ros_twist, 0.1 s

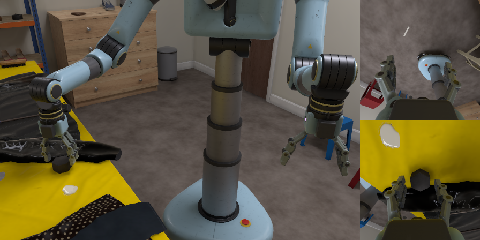R 442 -463 756, 0 1 -100, 16 -99 -1, 68. L 500 241 878, 0 0 -100, 0 -100 0, 104. Camera 1151 78 1304, -87 -20 -45, -22 97 0

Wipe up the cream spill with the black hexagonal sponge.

right_twist: {linear: {x: -0.006, y: 0.005, z: -0.050}, angular: {x: 0.00, y: 0.00, z: 0.00}}
right_gripper: {position: 0.068}
left_twist: {linear: {x: 0.000, y: 0.000, z: 0.000}, angular: {x: 0.00, y: 0.00, z: 0.00}}
left_gripper: {position: 0.104}
